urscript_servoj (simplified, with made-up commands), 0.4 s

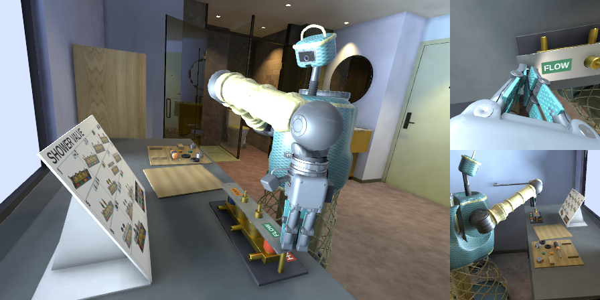R joints 110 -5 71 65 -62 -81 -61, 794 270 89, -1 0 -100, -82 -57 1, 8. Torso joints 496. Base. Camera 1201 390 364, -76 -60 -25, -63 77 9
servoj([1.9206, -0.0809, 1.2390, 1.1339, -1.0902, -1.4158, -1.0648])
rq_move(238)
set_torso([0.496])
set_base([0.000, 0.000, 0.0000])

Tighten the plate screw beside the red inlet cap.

servoj([1.9644, -0.1185, 1.1367, 1.0893, -0.9873, -1.3692, -0.2421])
rq_move(255)
set_base([0.000, 0.000, -0.0003])
